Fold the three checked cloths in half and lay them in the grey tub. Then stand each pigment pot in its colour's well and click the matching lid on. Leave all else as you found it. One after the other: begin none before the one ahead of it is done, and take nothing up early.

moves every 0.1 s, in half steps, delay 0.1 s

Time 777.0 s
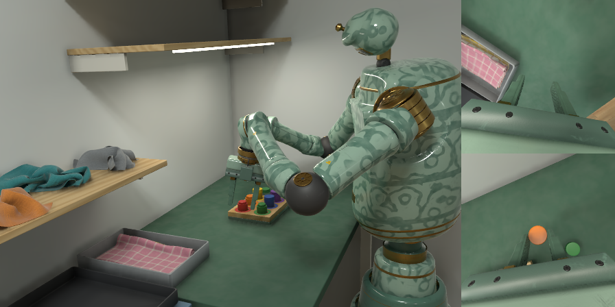C514 R506628668459586528556500583034e589609680 L502613545479598502597521488050e537584480

R509496415500484500500
R510500417500488500500
R511504419
R511508419
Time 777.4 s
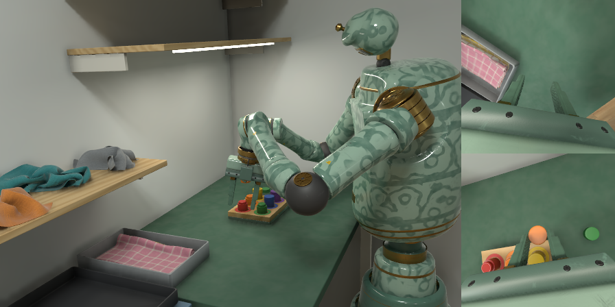C514 R508627647455586522543499590034e585613672 L502613545479598502597521488050e537584480

R510510421e484518445
R508512431
R506510450
R505508470
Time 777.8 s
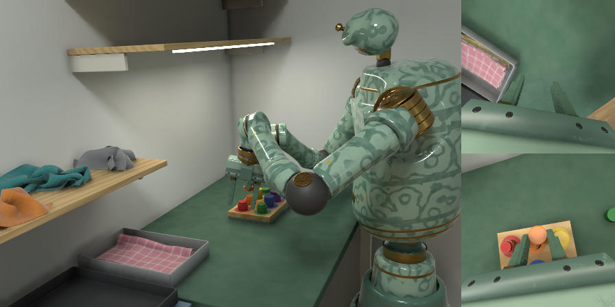C514 R510629630455586522543500590034e582617660 L502613545479598502597521488050e537584480

R504504485
hold
hold
hold
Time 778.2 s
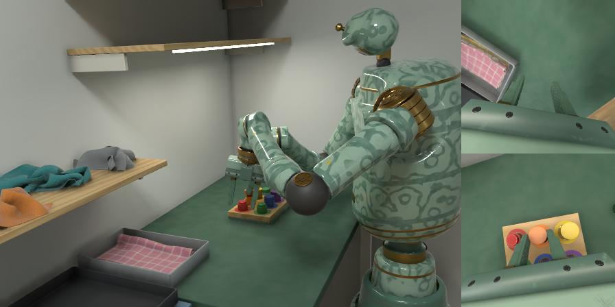C514 R511630626455586522543500590034e582618656 L502613545479598502597521488050e537584480

hold
hold
R501498502
hold
R501500502
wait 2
R502502499
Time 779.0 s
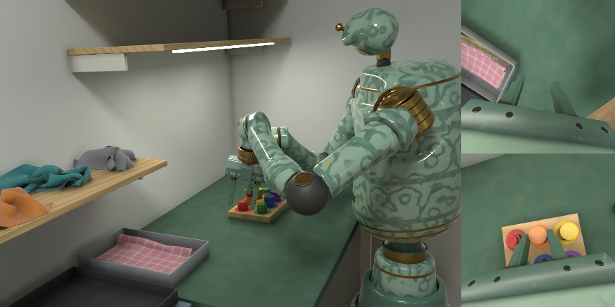C514 R511630626455586522543500590034e582618657 L502613545479598502597521488050e537584480

R501504497
R501508497
R502510499
R502508499
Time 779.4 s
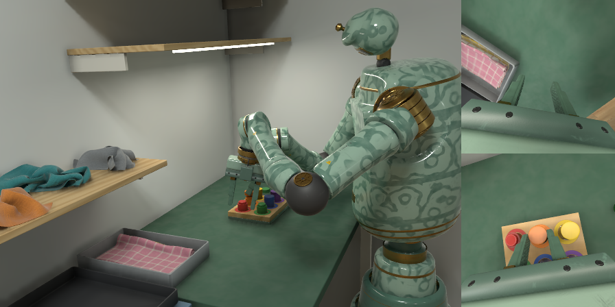C514 R511631626455586522543500590034e582618657 L502613545479598502597521488050e537584480

R502506499
hold
hold
R500500500
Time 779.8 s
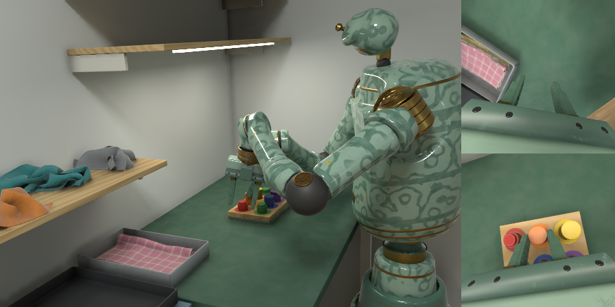C514 R511633626455586522543500590034e582618658 L502613545479598502597521488050e537584480

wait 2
R500502500
R500504500
R501506502
R501506502
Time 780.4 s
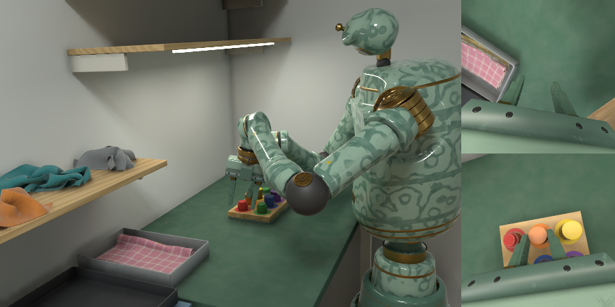C514 R511633626454586522543500590034e582618658 L502613545479598502597521488050e537584480

R499510503
R499514503499500498500
R499514503
R496516502
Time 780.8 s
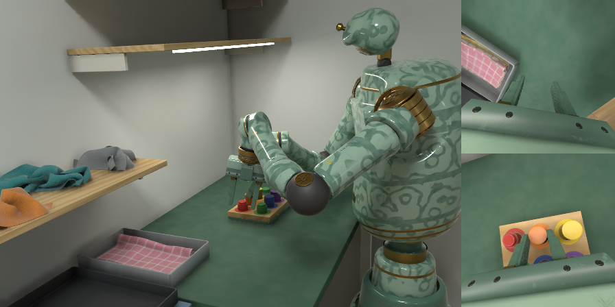C514 R511634626454586522543500590034e583618659 L502613545479598502597521488050e537584480

hold
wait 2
R499512503
R499508503
R501502502
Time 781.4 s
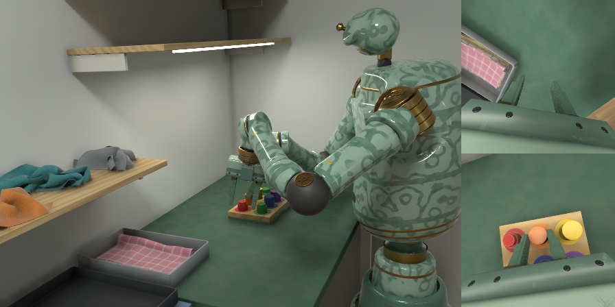C514 R510634626453586522543500590034e583618659 L502613545479598502597521488050e537584480

R500498500
R500494500
R503490501
hold
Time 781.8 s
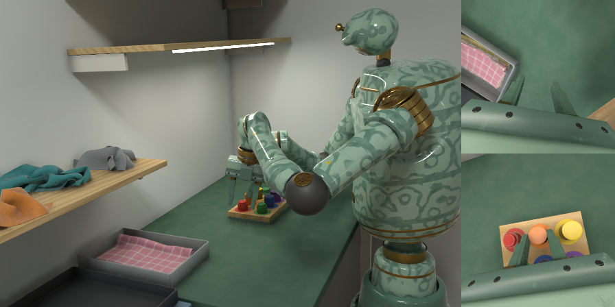C514 R510633626455587521543500590034e582618658 L502613545479598502597521488050e537584480

R502496499
hold
hold
hold
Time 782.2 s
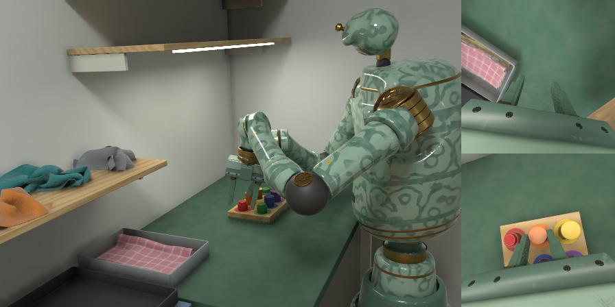C514 R511632626455587521543500590034e582619657 L502613545479598502597521488050e537584480

hold
R500502500
R500506500e497496508
R500506500e498496510
R500506500e499498507
hold
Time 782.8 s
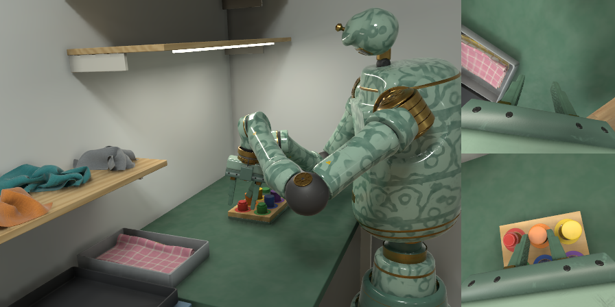C514 R511633626455586522543500590034e582618659 L502613545479598502597521488050e537584480

hold
hold
R502500499500500500514
hold
hold
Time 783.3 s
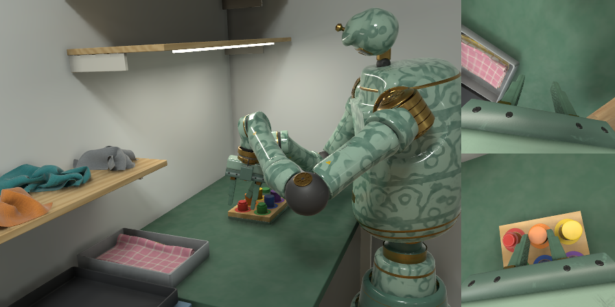C514 R511634626454586522543500590042e582618659 L502613545479598502597521488050e537584480

R500500500
hold
hold
R502490504
R504482509
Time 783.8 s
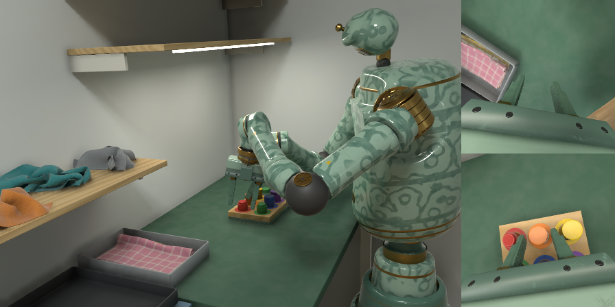C514 R511634626455586522543500590048e582618659 L502613545479598502597521488050e537584480

R509476522499504498500
R515472539498506496503
R519480555497510495500
R523490569496512493500e525502519
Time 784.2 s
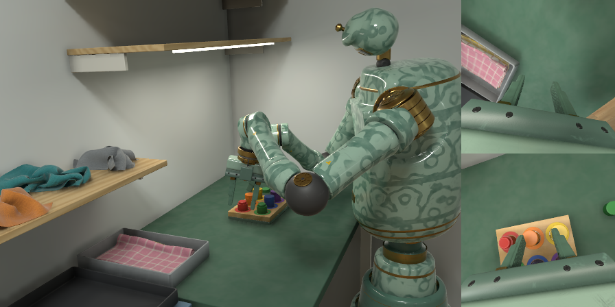C514 R513628632457587522546501589051e584619658 L502613545479598502597521488050e537584480

R527498576496512493500e531500531
R531500579496514493500e533498535
R531502579499514494500e533490544
R531506576497516495500e532474569
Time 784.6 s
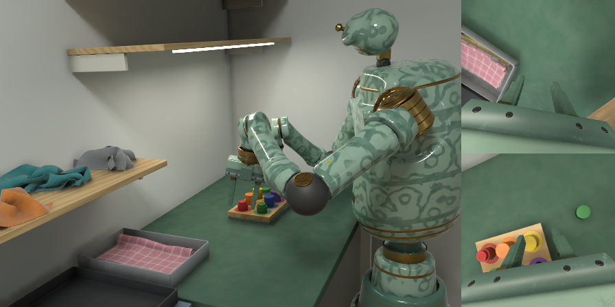C514 R519628649463590523554501584051e590619664 L502613545479598502597521488050e537584480

R534508577497518495500e537460587
R534510577497518495500e540462574
R534510577496520496500e546472551
R533510575496520496500e547480535
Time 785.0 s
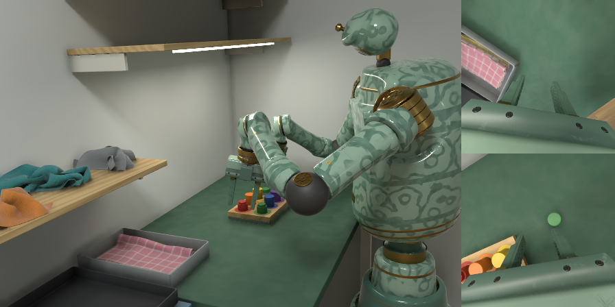C514 R526630666470592525565500576051e599612680 L502613545479598502597521488050e537584480

R533510571496518496500e544484525
R531510565497516495500
R522506549498512496500
R513504531499508498500
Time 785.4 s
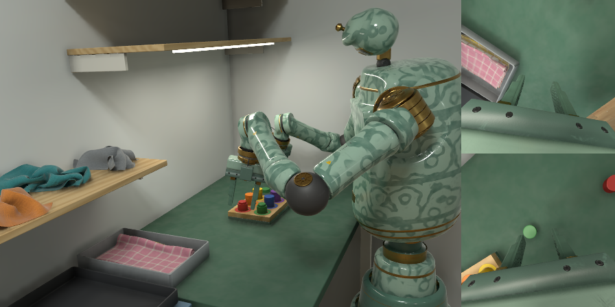C514 R533632680476594526574500567051e609608687 L502613545479598502597521488050e537584480

R508502516
hold
hold
hold
hold
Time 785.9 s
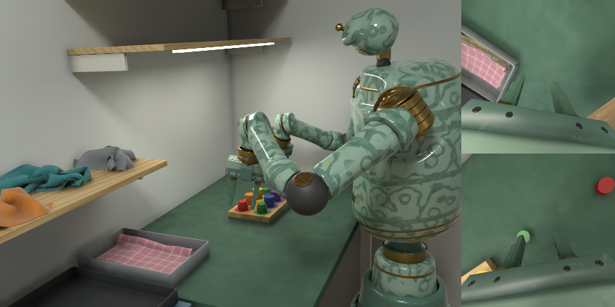C514 R535633684477594526576500565051e612607688 L502613545479598502597521488050e537584480

Re497506495
R499498498e494522474
Re490538454
R500498500e488544441
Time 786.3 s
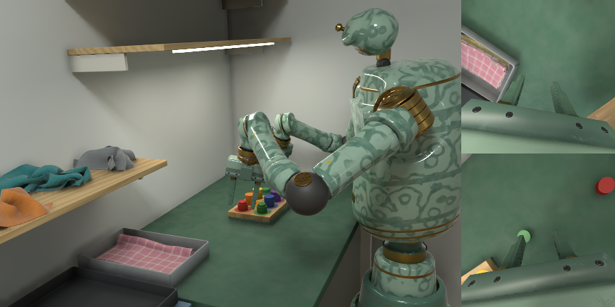C514 R534633683477594526576500565051e611610686 L502613545479598502597521488050e537584480

Re486544437
R500498500e482538437
Re486524455
hold
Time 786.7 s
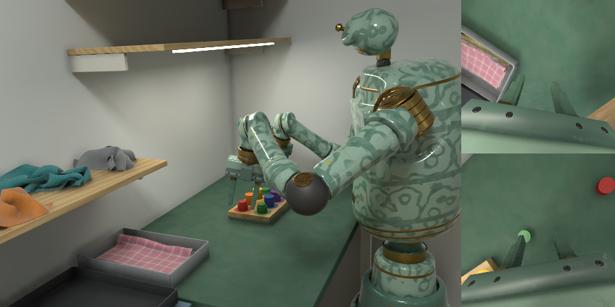C514 R535633683478594526576500565051e608619672 L502613545479598502597521488050e537584480

hold
R505502511500502500500
R511502521500504500500e517488525
R521502537500508500500e531480538
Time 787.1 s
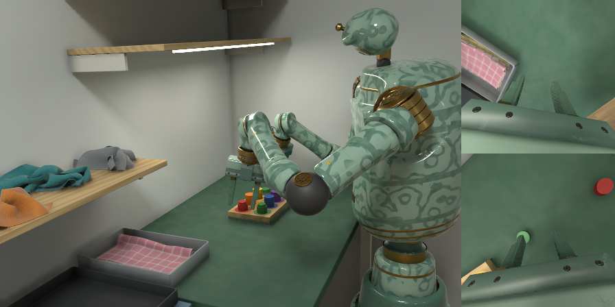C514 R535633685478594526576500564051e608620671 L502613545479598502597521488050e537584480

R529504553500512500500e536484531
R533506562500512500500e536490518
R534504563500512500500e532492511
R534504563500514500500
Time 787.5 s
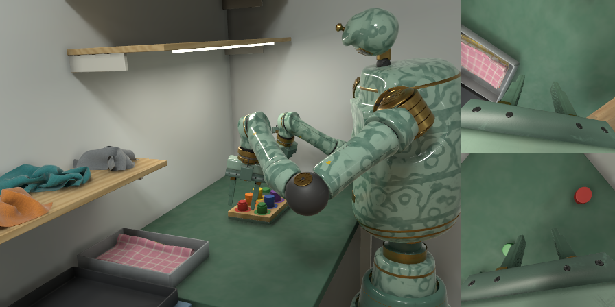C514 R542634697480594528582500558051e615616677 L502613545479598502597521488050e537584480

R533506566500514500500
R533504566501514502500
R535504565503514501500
R533504562502512499500
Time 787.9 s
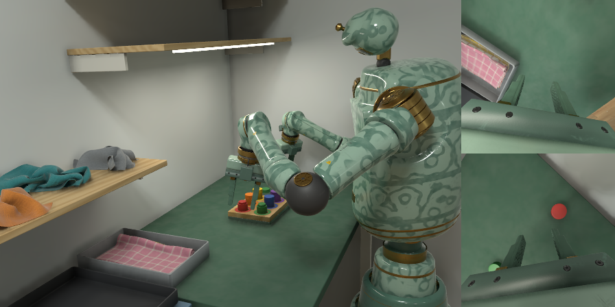C514 R549635711483594529587501549051e621614679 L502613545479598502597521488050e537584480

R531504556500512500500
R523502542500510500500
R516502528
R507500514
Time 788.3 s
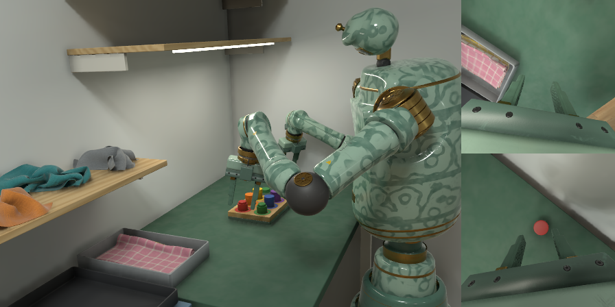C514 R555636722485594531591500542051e625613681 L502613545479598502597521488050e537584480

hold
hold
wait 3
R499500498
hold
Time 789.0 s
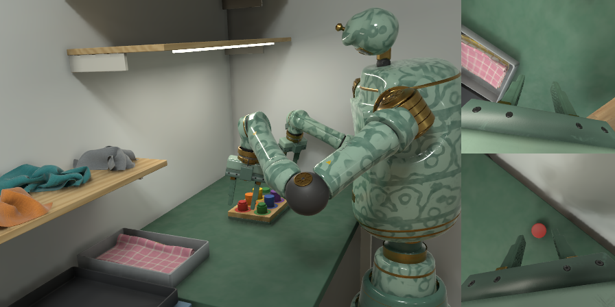C514 R556636723486594531591500542051e625612681 L502613545479598502597521488050e537584480

hold
hold
R500504500
R500510500
R499520503
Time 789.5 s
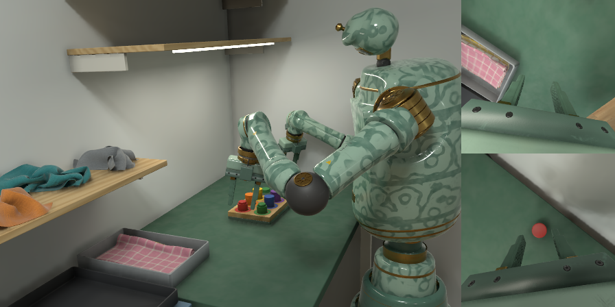C514 R555637723486594531591500542051e625612681 L502613545479598502597521488050e537584480

R500528504
R498534505
R497532504
R499524503
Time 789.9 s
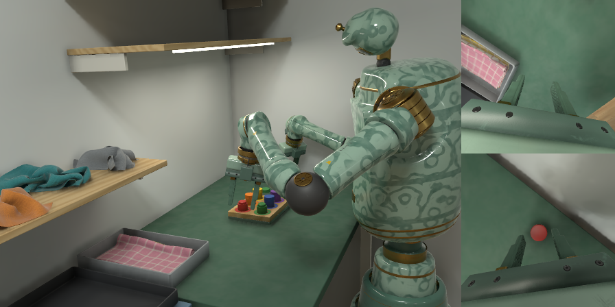C514 R555643724486594531591500542051e625613679 L502613545479598502597521488050e537584480

R501512502
R500506500
hold
hold
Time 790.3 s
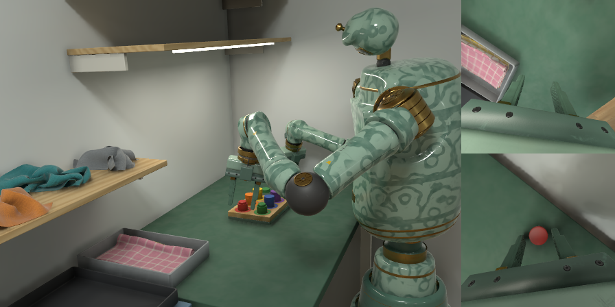C514 R555647724486594531591500542051e626614678 L502613545479598502597521488050e537584480

hold
R503498501500502500493
R504500500500502500487
hold
hold
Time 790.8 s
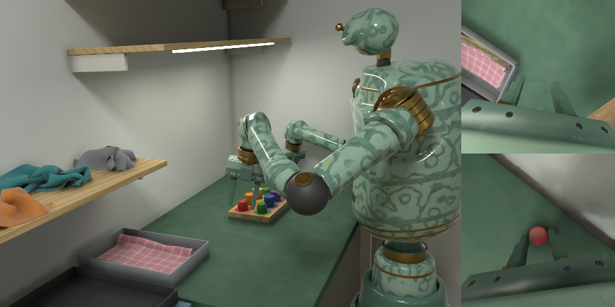C514 R555647724486594531591500541038e626614678 L502613545479598502597521488050e537584480

R500498500500500500462
hold
hold
hold
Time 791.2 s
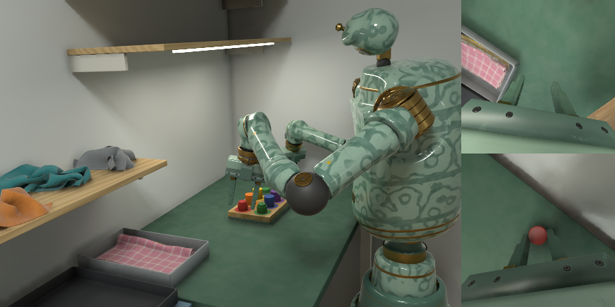C514 R555647724486594531591500541034e626614678 L502613545479598502597521488050e537584480

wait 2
R500492496
R495482487501498502500
R487474473500494500500
R477468458500488500500
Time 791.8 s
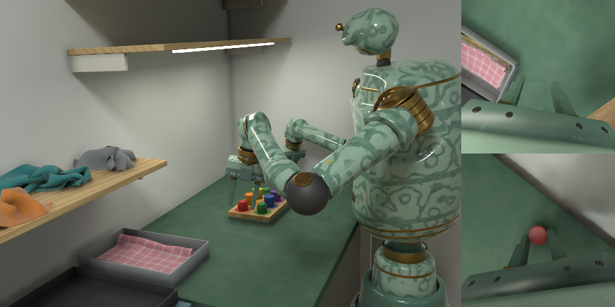C514 R554644722485594531591500542034e626614678 L502613545479598502597521488050e537584480

R469468444500484500500e478508496
R464474433500482500500
R461480428499482498500
R460482426499480498500
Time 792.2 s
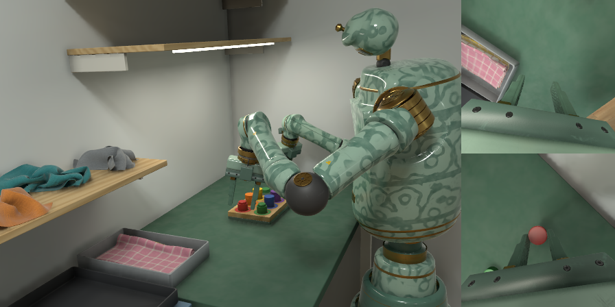C514 R548638711482594530586500552034e621616677 L502613545479598502597521488050e536584480

R460482424498480501500
R461482423498480501500e465508488
R463482422500478500500e462508488
R466484423500474500500e466502495
